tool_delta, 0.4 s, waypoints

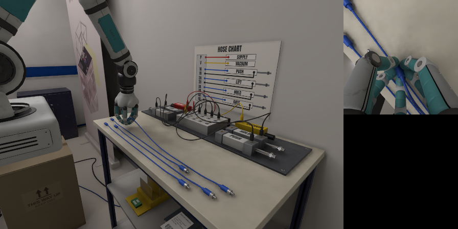R -215 289 810, -12 98 16, 62 20 -76, 12, tips 0 -19 145, 11 -4 146, 6 9 146, -7 10 145, -14 -4 146. Base. Camera 324, 0 30 95, 100 1 0

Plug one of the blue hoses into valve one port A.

R500503489500500500488t500512493i479507485m488483486r512485488l522506485 B500500500
